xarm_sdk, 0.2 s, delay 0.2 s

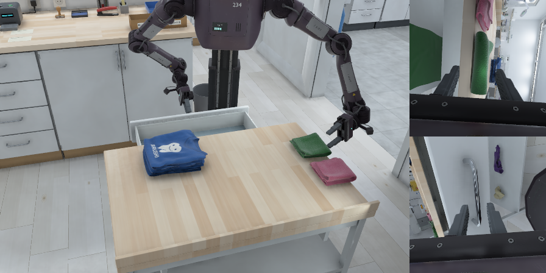R 73 -174 726, 82 28 -50, -48 -15 -86, 30. L 421 439 824, 61 -76 -22, 7 -23 97, 60. Base. Camera 1731 -52 1713, -82 -2 -56, -3 100 2
right.set_servo_cartesian([73.2, -173.5, 725.8, -120.2, 0.3, -71.5])
right.set_gripper_position(229)
left.set_servo_cartesian([420.9, 438.5, 823.9, 103.0, -5.0, 37.4])
left.set_gripper_position(464)
base.move(0.0, 0.0, 0.0)

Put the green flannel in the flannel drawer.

right.set_servo_cartesian([73.2, -173.5, 725.7, -120.2, 0.5, -71.5])
left.set_servo_cartesian([434.2, 419.4, 823.8, 106.7, -6.2, 37.0])
base.move(0.1, 0.0, 0.0)
